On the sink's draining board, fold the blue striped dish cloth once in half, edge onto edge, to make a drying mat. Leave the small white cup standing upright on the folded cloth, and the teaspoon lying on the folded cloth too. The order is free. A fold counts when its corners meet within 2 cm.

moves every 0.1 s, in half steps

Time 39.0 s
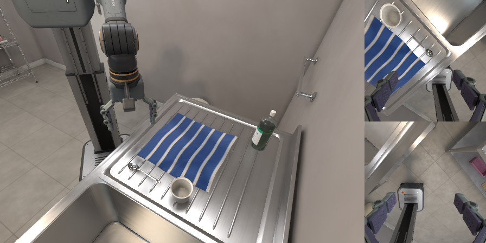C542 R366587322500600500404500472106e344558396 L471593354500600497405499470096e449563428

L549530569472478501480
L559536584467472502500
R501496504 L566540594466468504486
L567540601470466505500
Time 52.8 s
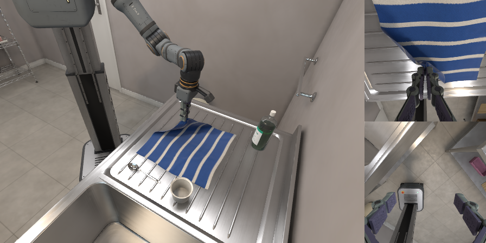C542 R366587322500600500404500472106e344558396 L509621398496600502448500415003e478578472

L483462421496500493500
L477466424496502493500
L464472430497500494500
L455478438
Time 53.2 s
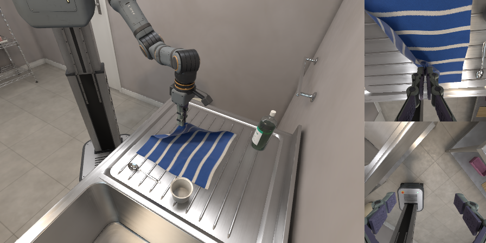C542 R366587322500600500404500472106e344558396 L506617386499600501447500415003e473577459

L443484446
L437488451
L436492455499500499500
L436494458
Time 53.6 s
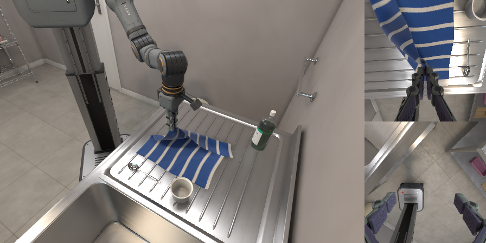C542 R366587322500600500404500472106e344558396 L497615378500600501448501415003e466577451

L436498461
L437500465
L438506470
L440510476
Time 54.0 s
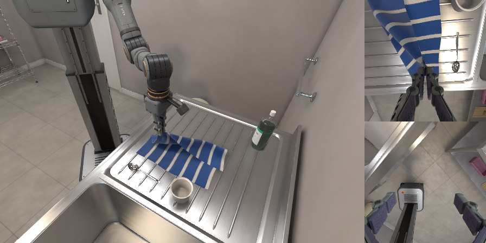C542 R366587322500600500404500472106e344558396 L488615372500600500448501415003e459577446

L444514483
L451514487
L466510493
hold
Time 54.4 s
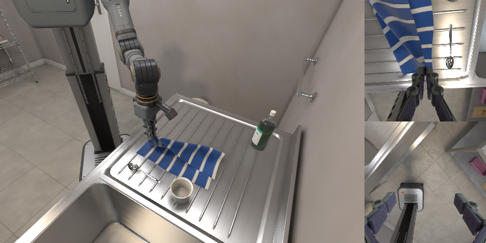C542 R366587322500600500404500472106e344558396 L480618369501600500447501415003e453578445

hold
hold
hold
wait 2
L487508501
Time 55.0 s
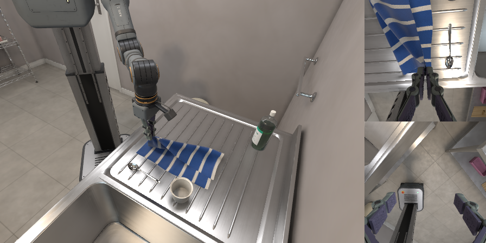C542 R366587322500600500404500472106e344558396 L479618369500600500447500415003e453579445

L476518497
L466528498499500501500
L463530501
L466532507
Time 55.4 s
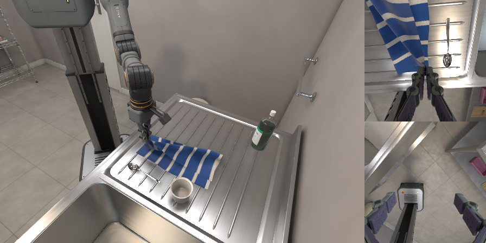C542 R366587322500600500404500472106e344558396 L475623369500600500447500415003e450580445

L470534511
L475534517
L478534523
L480530526
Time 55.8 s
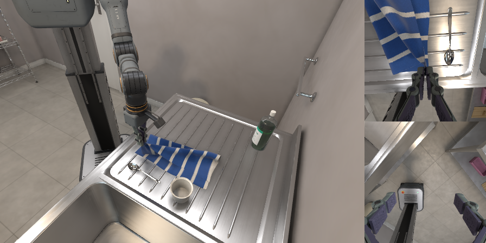C542 R366587322500600500404500472106e344558396 L471628371500600500447500415003e447583448

L483528526
L489518518
hold
hold
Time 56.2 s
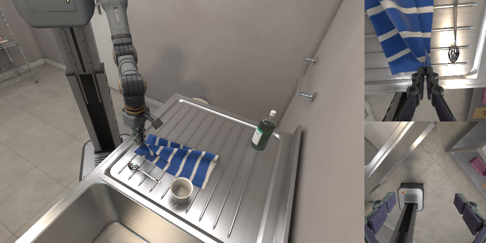C542 R366587322500600500404500472106e344558396 L469631373500600500447500415003e445586451

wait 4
L500498503
hold
hold
L520492517
L542484529
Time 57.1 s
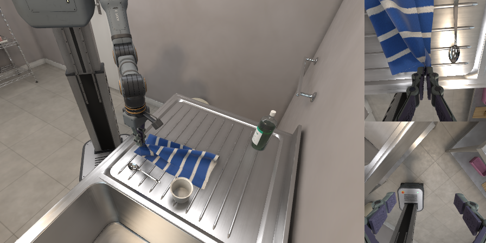C542 R366587322500600500404500472106e344558396 L470631374500600500447500415003e446586451

L566476546
L578472554
L585470558
L587470561
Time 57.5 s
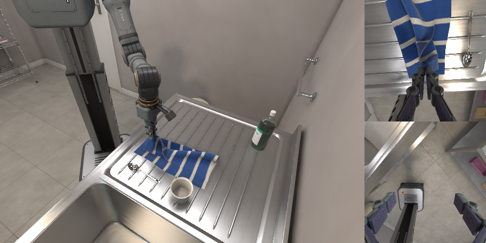C542 R366587322500600500404500472106e344558396 L481628381500600499448499415003e455586457

L587470561
L587468561
L587466559
L582462550
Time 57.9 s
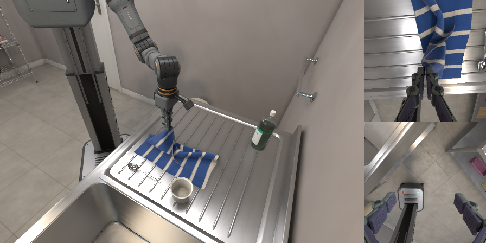C542 R366587322500600500404500472106e344558396 L495623390500600499447499415003e467584465

L557454513
L527444473
L499436439501500499500
L483434421
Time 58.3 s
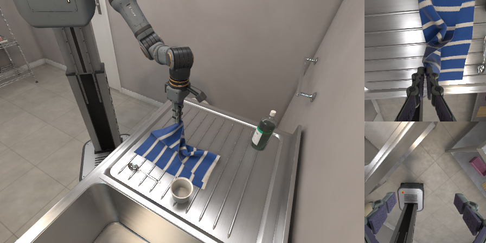C542 R366587322500600500404500472106e344558396 L502617390499600499447499415003e472579462

L478432415501500499500
L476432414
L476432417
L476432417
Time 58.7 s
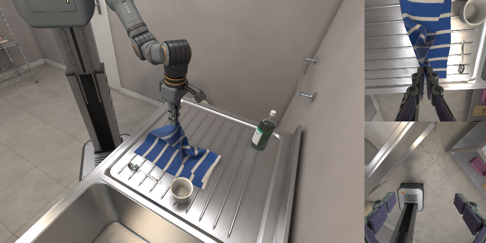C542 R366587322500600500404500472106e344558396 L499606375499600501448500415003e467572447

L476434417
L478436418
L478444428
L482452441
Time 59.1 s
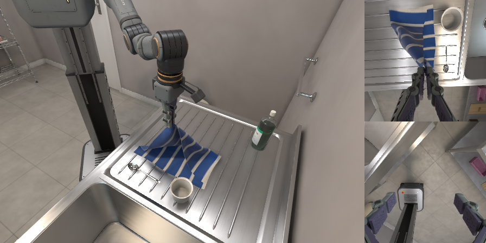C542 R366587322500600500404500472106e344558396 L496597364499600501448500415003e463561434

L488466463
L492480483
hold
hold
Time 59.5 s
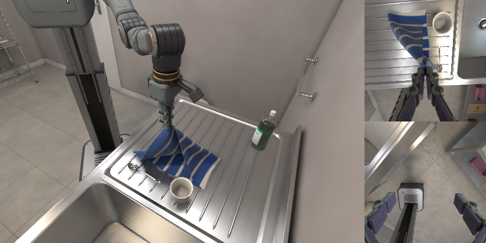C542 R366587322500600500404500472106e344558396 L494592357500600501448500415003e462555430

hold
hold
hold
hold
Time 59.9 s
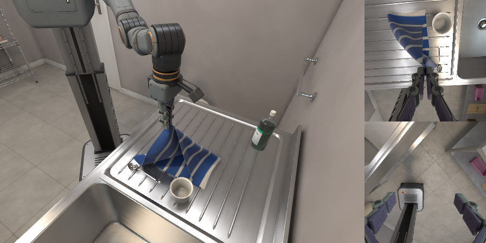C542 R366587322500600500404500472106e344558396 L494592357500600500448500415003e462555430

hold
hold
hold
hold
hold
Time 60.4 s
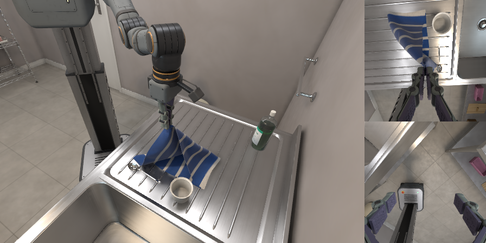C542 R366587322500600500404500472106e344558396 L494592357500600500448500415003e462555430

L497498503500472500500
L497498503500444500500
L497498503500410500500
L498496504500392500500
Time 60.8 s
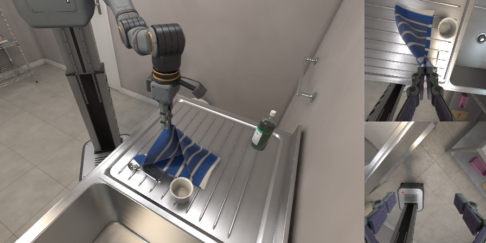C542 R366587322500600500404500472106e344558396 L494593357500600500475500403003e462555429

L498496504500386500500
L498496504500394500500
L498498504500424500500
L498498504499458499495
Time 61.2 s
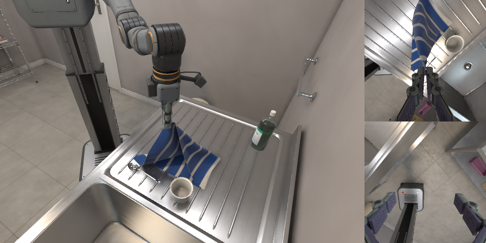C542 R366587322500600500404500472106e344558396 L494592357500600500527501404003e462555429

hold
hold
L497498503500498500500
hold
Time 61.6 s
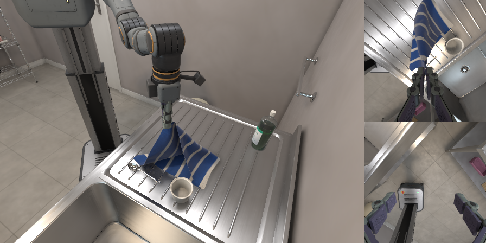C542 R366587322500600500404500472106e344558396 L494592357500600500531500405002e462555430

hold
hold
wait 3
L497496505
hold
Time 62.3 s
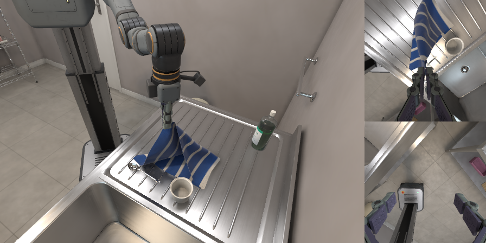C542 R366587322500600500404500472106e344558396 L494592357500600500532500405002e462555430

hold
hold
L488508514
L479518522
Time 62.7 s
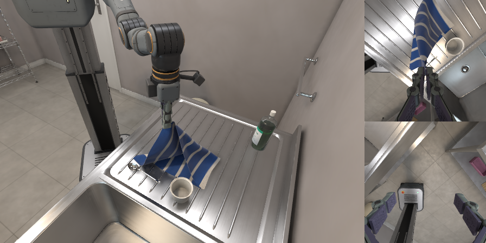C542 R366587322500600500404500472106e344558396 L494593358500600500532500405002e462556430

L470528530
L467530532
L466532534
L466532534
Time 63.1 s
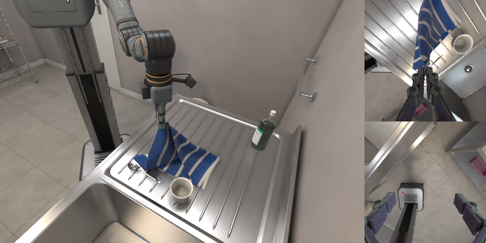C542 R366587322500600500404500472106e344558396 L489598362500600500532500405002e460564434

L469532531
L472528528
L481518520
hold
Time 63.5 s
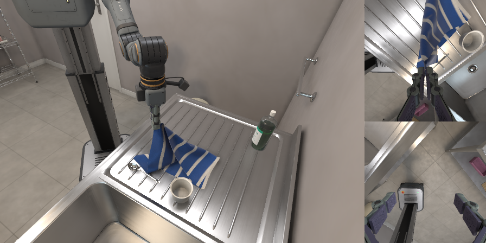C542 R366587322500600500404500472106e344558396 L485602366500600500532500405002e458571438

hold
L497500503
hold
hold
hold
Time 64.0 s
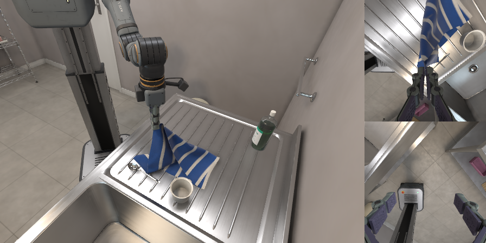C542 R366587322500600500404500472106e344558396 L485603366500600500532500405002e458571439

hold
L505500512500506500500
L510504520500514500500
L518508529500520500500
L522510534500524500500
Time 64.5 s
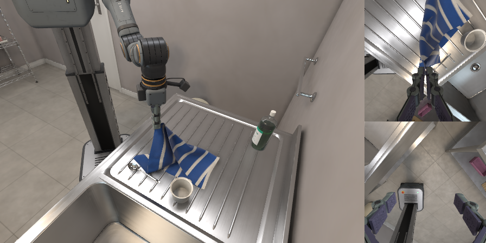C542 R366587322500600500404500472106e344558396 L486603368500600500526500404002e459572441

L525510534500524500500
L524510535500524500500
L524510532500524500500
L522512534500526500500
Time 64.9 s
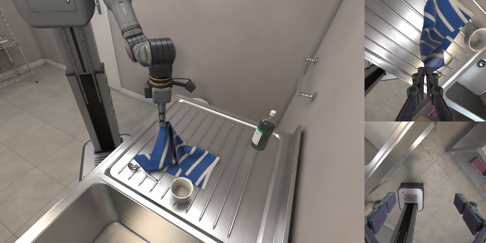C542 R366587322500600500404500472106e344558396 L490605373500600500513500401002e462575445

L522512534500526500500
L522514534500526500500
L524514532500526500500
L522516531500526500500
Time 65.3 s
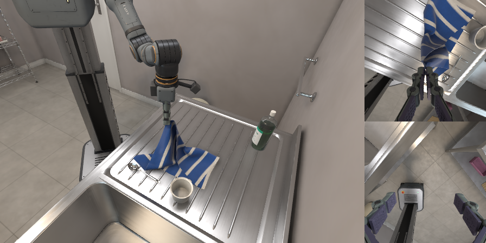C542 R366587322500600500404500472106e344558396 L494608378500600500499500400002e465576450

L522516531500526500500
L521518529500526500500
L522520531501524499500
L521522529500524500500
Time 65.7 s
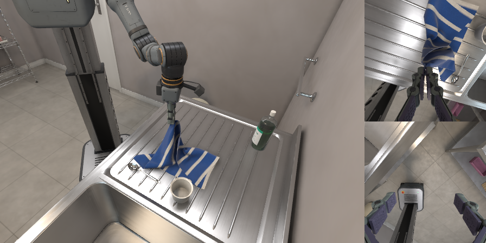C542 R366587322500600500404500472106e344558396 L497610381500600500487500401002e468577455

L521522529500524500500
L521524527500526500500
L521524527500526500500
L521526527500526500500
